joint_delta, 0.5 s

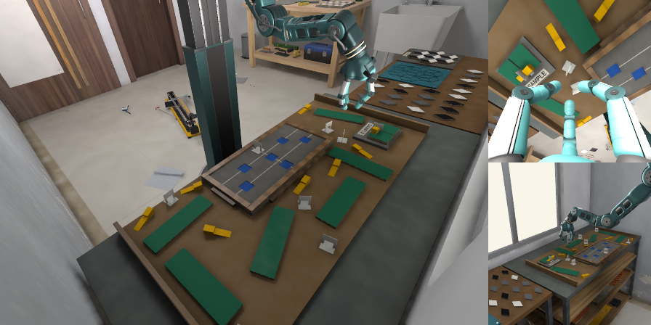R joints 0 35 65 16 -63 154, 633 30 161, 0 0 -100, -92 -40 0, 33, tips 0 -25 153, 21 12 152, -21 12 153. Torso joints 808. Base. Camera 979 -728 563, -60 48 -64, 67 74 -7

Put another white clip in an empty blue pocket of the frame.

R500500499500500500500t500500499i500500500m500500500 T446
